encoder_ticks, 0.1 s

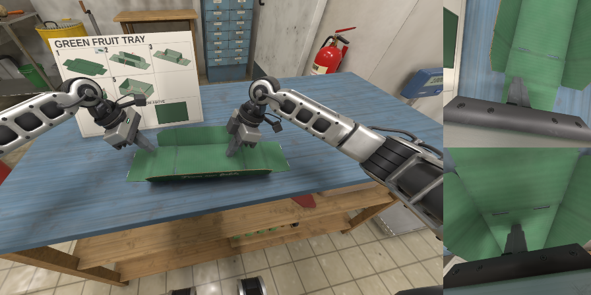R joints 57 30 -58 90 -101 88 -45, 468 -82 16, -6 37 -93, -100 -8 3, 0. L joints 67 43 -69 87 -89 77 -54, 503 161 33, 3 -40 -92, -100 3 -5, 0. Torso joints 359. Base. Head -7 47. Camera 118 -10 412, 68 -9 -72, -13 -99 0
2698,2395,1390,3067,894,3048,1538,0,2816,2542,1257,3033,1034,2925,1432,0,359,0,0,2048,1964,2578

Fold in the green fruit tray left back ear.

2688,2391,1381,3058,892,3045,1533,0,2833,2502,1256,2920,1013,2919,1347,0,358,0,0,2048,1964,2578
